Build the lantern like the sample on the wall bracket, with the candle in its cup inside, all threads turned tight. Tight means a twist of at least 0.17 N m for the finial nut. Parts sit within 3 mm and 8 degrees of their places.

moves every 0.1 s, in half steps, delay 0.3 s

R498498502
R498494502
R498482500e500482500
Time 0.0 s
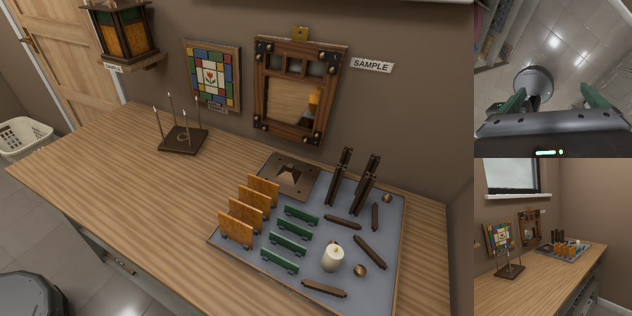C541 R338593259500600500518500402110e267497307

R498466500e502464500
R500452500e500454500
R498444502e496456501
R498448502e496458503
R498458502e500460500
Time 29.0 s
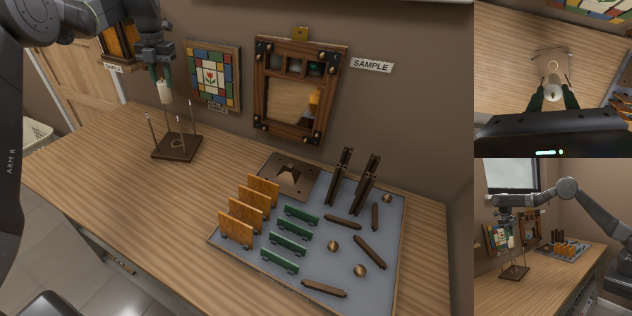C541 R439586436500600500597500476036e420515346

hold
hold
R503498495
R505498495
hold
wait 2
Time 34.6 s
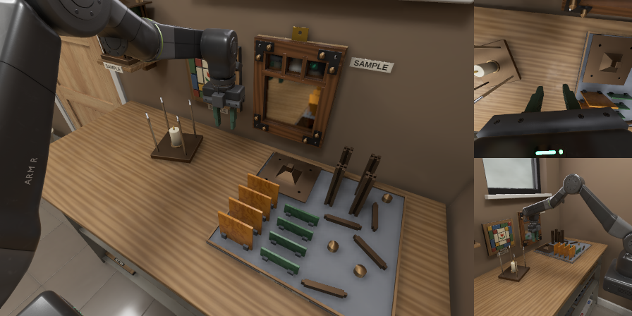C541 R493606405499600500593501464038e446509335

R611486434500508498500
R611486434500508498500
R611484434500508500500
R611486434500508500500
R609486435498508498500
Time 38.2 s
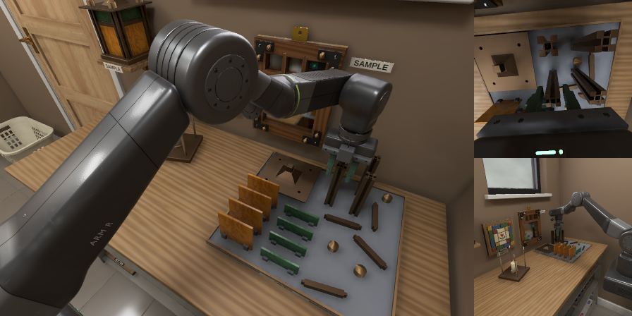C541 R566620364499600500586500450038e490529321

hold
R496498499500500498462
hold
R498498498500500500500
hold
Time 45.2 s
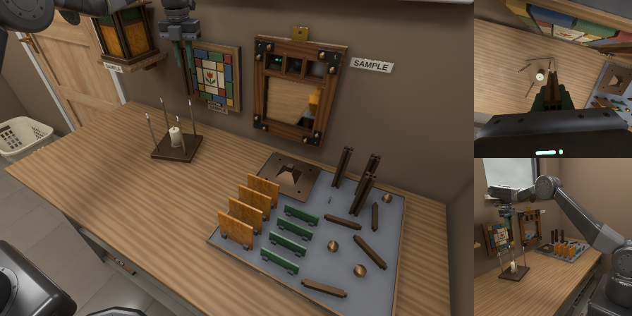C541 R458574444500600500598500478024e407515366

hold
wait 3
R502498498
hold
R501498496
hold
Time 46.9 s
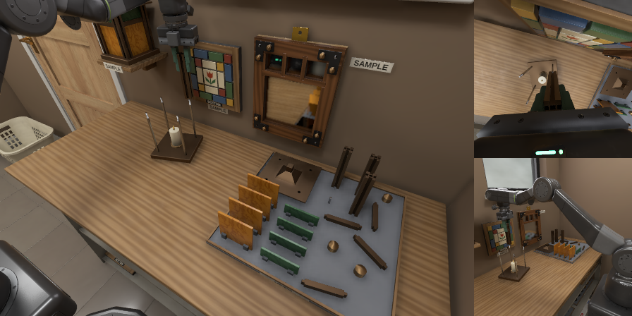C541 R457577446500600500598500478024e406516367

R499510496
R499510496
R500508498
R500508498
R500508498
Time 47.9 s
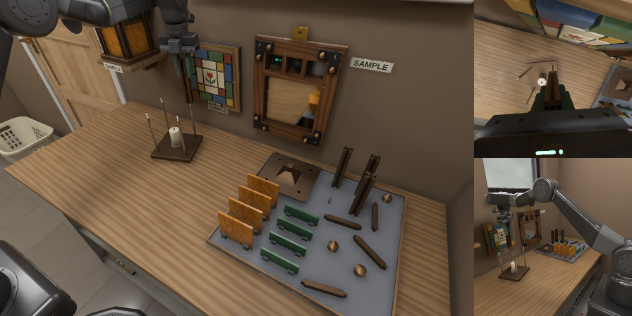C541 R456583446500600500598500478024e406516368

R500506498
hold
hold
hold
R499514496
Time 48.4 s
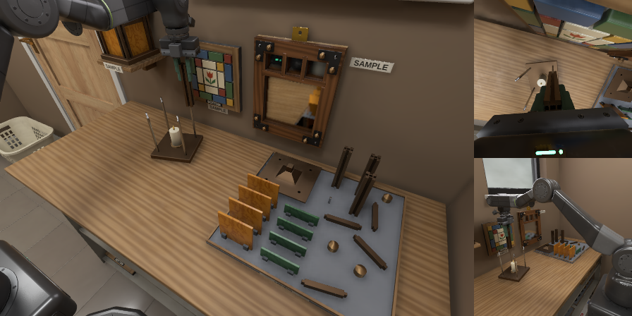C541 R456586446500600500598500478024e406517368

R499534496
R500556498
R500568498
R500576498
R500576498
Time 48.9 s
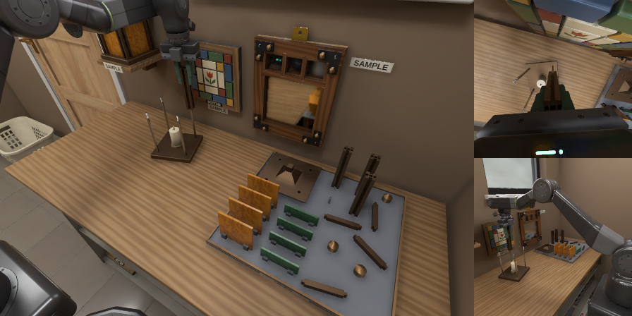C541 R456590446500600500598500478024e406517368

R500576498
R500574498
R500562498
R500546498
R499528496
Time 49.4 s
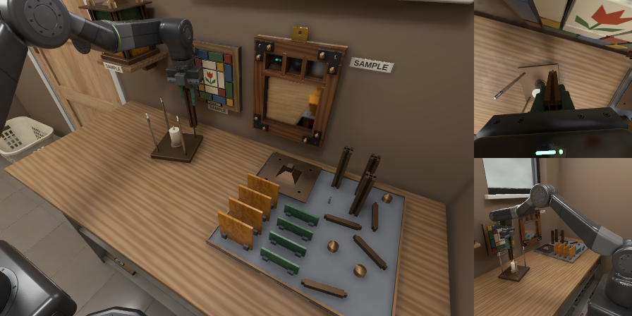C541 R456610446500600500598500478024e408523372

R499514496
hold
R500500498
hold
hold
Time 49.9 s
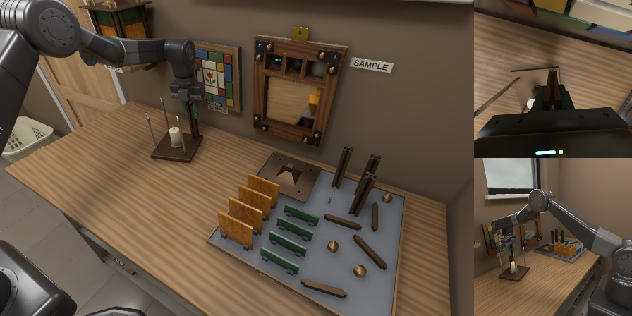C541 R456621446500600500598500478024e409527374

R500500498500498500510
hold
R500500498500500500500
hold
hold
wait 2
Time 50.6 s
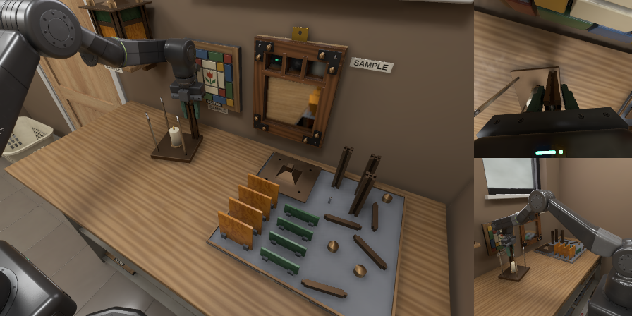C541 R457622446500600500598500479034e409527374

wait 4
R500480498
R500456498
R500420498
R497394495
R490394480
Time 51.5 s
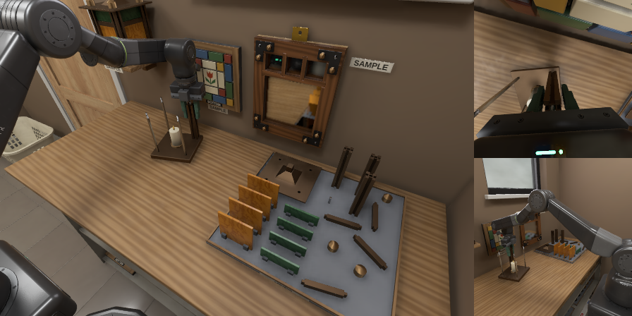C541 R456621446500600500598500479034e409527374

R480416461
R473464448
R473506448
R483528465
R493528485
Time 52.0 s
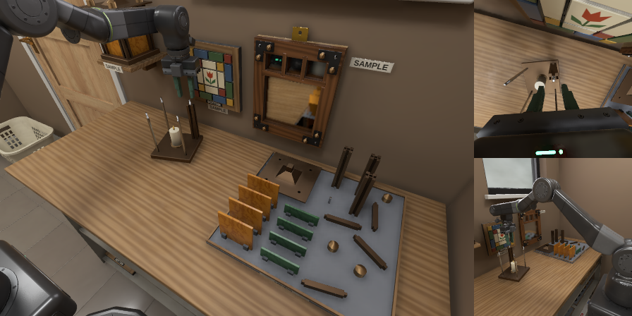C541 R454597442500600500598500479034e405514367

R497518495
hold
hold
hold
B500499500
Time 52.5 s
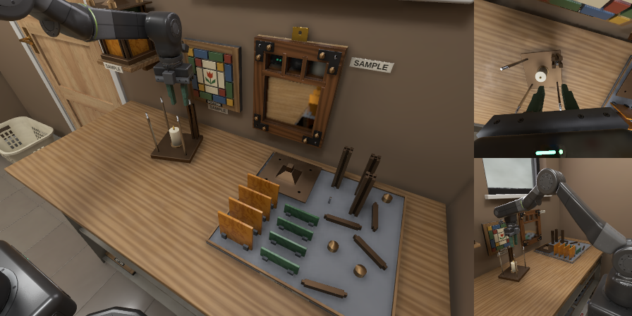C541 R451602435500600500598500479034e403509362

B500495500
B500488500
R504498497 B500479500
B499469500
B499461500
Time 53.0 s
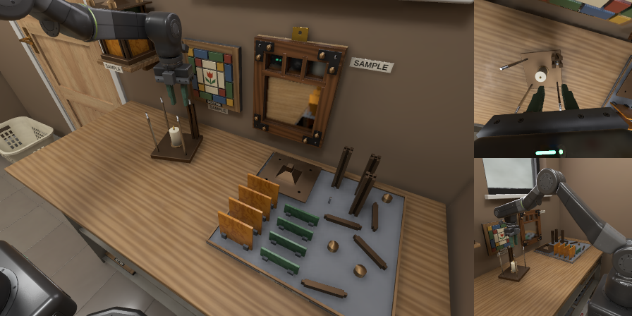C541 R451602435500600500598500479034e404508362

B499454500
R500498498 B500448500
B500442500
B499437500
B499433500
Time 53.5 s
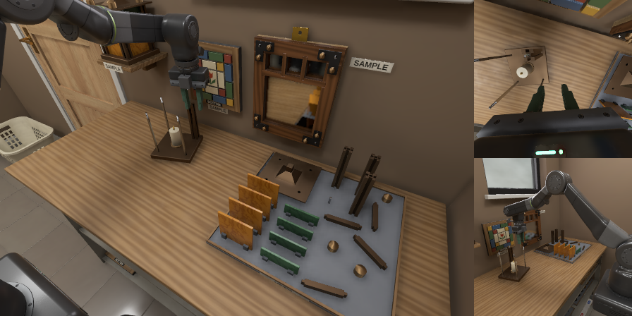C541 R466602426500600500598500479034e419509353

B499431500
B499429500
B499429500
B499430501
B499432500
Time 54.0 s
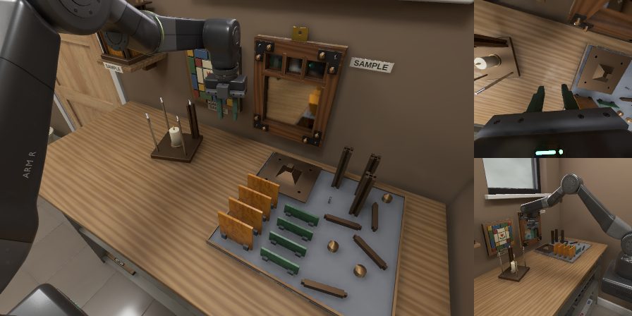C541 R495602408500600500598500479034e448509336

B499435500
B499439500
B500445500
B500451500
B499458500
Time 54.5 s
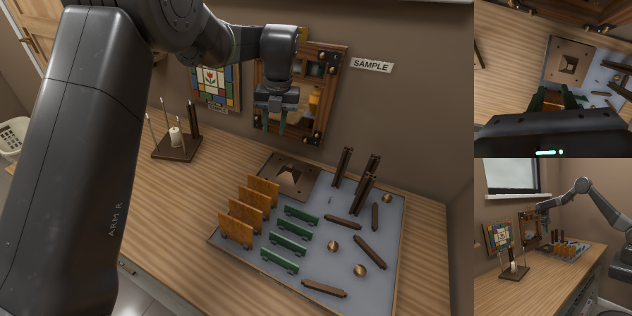C541 R524602391500600500598500479034e480509317

B499466500
B500474500
B500483500
B500491500
hold
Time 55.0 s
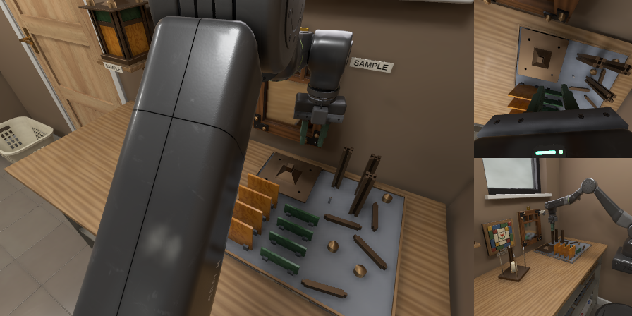C541 R549602376500600500598500479034e501509304

hold
hold
hold
hold
hold
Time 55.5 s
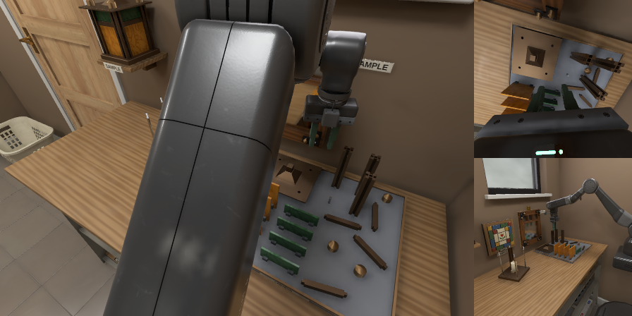C541 R553602374500600500598500479034e505509302

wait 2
R500482498500502500504
R504466499500504500500
R521456504500514500500
R545462509500524500500
R573490520500534500500
R593518526500540500500
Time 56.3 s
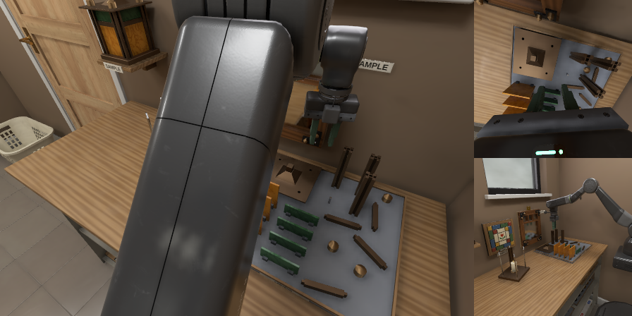C541 R553599374500600500598500478034e505508301

R584542523500530500500
R562548516500516500500
R532540506502506500500
R512530500
R500514500
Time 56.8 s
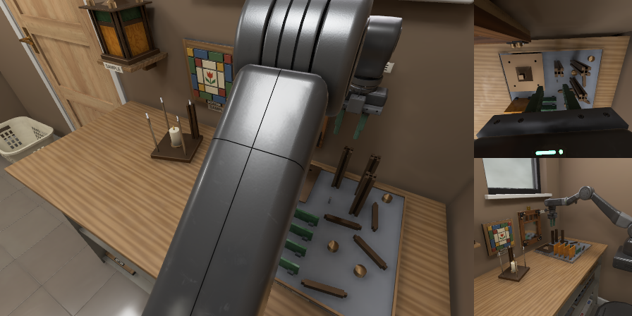C541 R572598380500600500587500452038e516522307

hold
hold
hold
hold
hold
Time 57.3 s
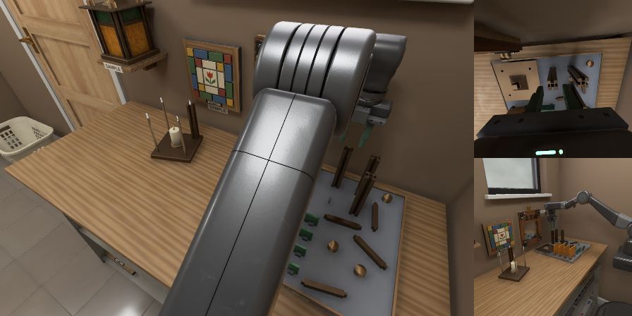C541 R576605381500600500586500449038e520528310

R498498498
R496498499
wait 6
R500510498500502500500
R499526496
R499544496500502498500
R500554498
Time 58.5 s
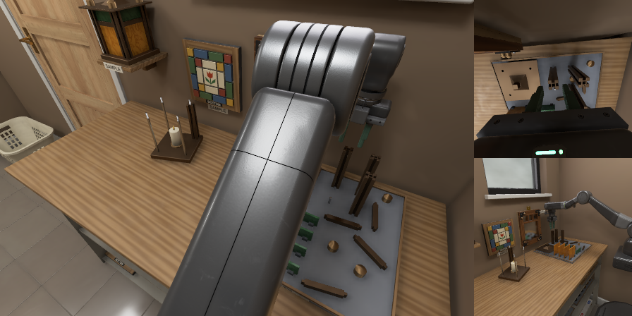C541 R576605381500600500586500449038e519527310

R500560498500500500500
R500554498
R500540498
R498524498
R498512498
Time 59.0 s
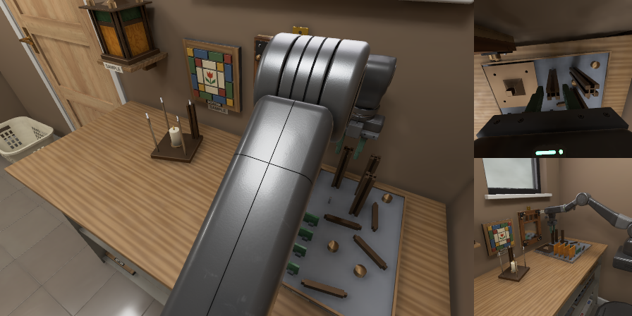C541 R576617381500600500586500448038e520531311

R500504498
hold
R500498498500500500462
hold
hold
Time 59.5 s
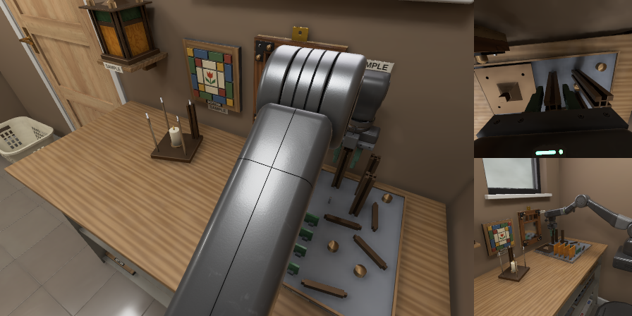C541 R576624381500600500586500448038e521534313

hold
hold
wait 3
R500480498
R500458498
R500422498
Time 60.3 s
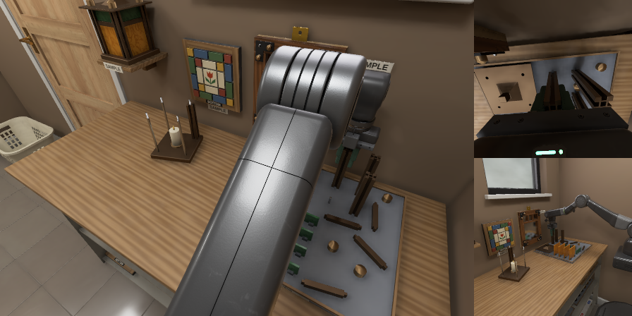C541 R576624381500600500586500448024e521534313

R498394498
R497372496
R495366495
R494366491
R491372488
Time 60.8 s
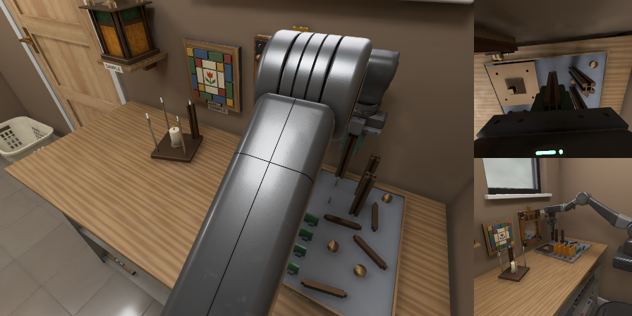C541 R576609381500600500586500448024e520528310

R488392480
R483416475
R476456464
R473492457
R479514466
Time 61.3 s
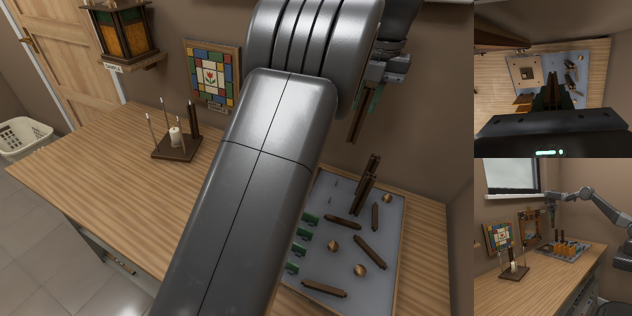C541 R574576379500600500586500448024e517519305

R488518480
R494514493
R497504496
hold
hold
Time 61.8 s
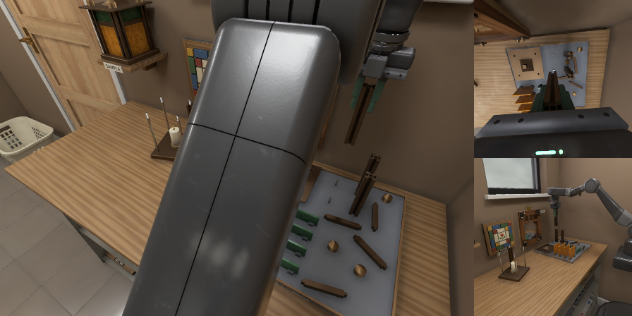C541 R569573371500600500586500448024e512508298

hold
B500504500
B500512500
B500521500
B500529500
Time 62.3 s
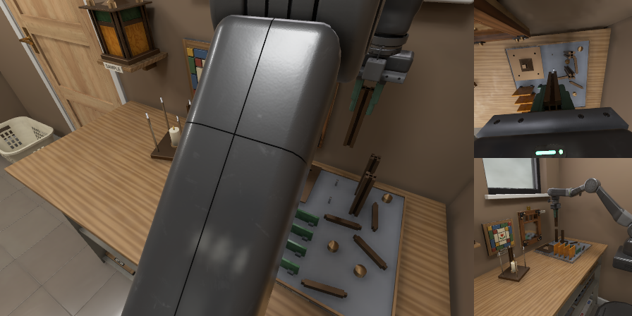C541 R569574371500600500586500448024e512507297

B501536500
B501543500
B501549500
B501555499
B501561499
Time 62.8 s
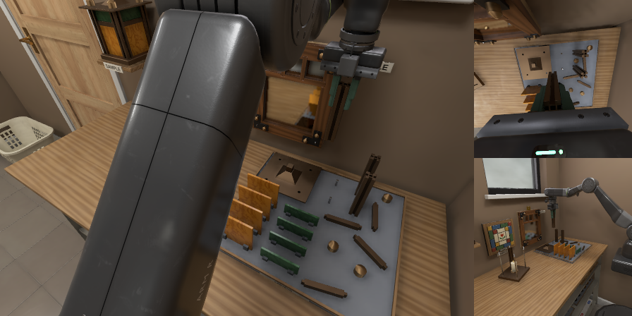C541 R557574378500600500586500448024e502507304

B500565500
B500568500
B501570500
B501571500
B501571500
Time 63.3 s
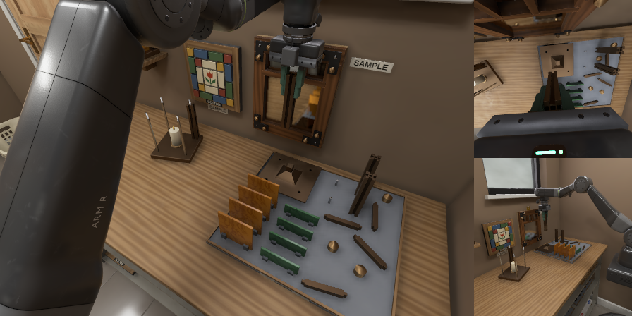C541 R530574394500600500586500448024e476507319

B501571500
B501570500
B501567500
B501563499
B501558499
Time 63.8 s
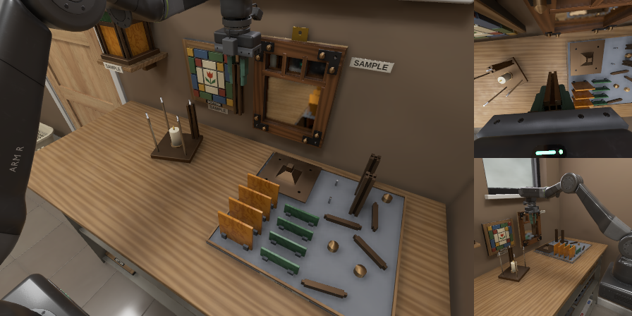C541 R497574413500600500585500448024e443507338

B501553500
B501547500
B500540500
B500533500
B500525500
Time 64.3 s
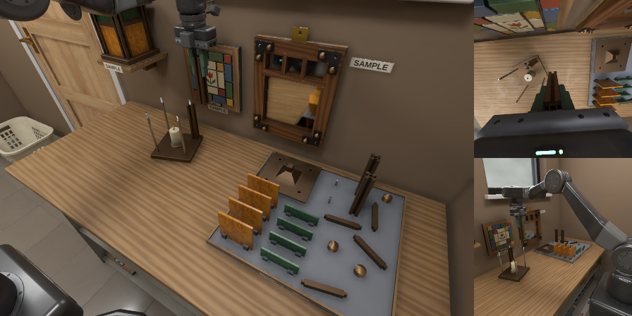C541 R470574430500600500585500448024e415507355

B500517500
B500509500
hold
hold
hold
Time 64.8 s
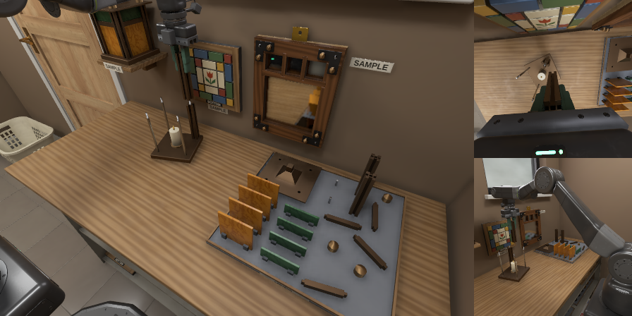C541 R458574437500600500585500448024e401507364

hold
hold
hold
hold
hold
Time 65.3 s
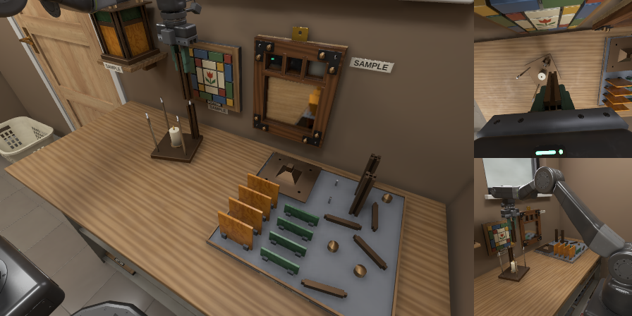C541 R458574437500600500585500448024e400507364

R500480498
R497460496
R486442493500496500500
R471436488500490500500
R438458478500478500500
R405490467500468500500
R386518460500464500500
